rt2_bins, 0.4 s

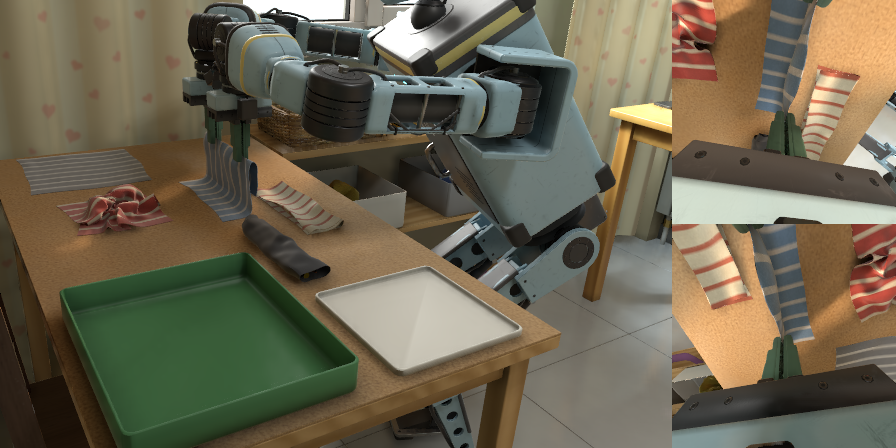R 571 -50 112, 0 1 -100, 94 33 0, 2. L 526 72 112, -1 2 -100, -94 -34 0, 2. Base. Camera 614 1300 506, -20 -89 -40, -98 20 5

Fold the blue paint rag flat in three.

0 113 123 113 128 128 128 253 112 123 113 128 128 128 245 128 128 128
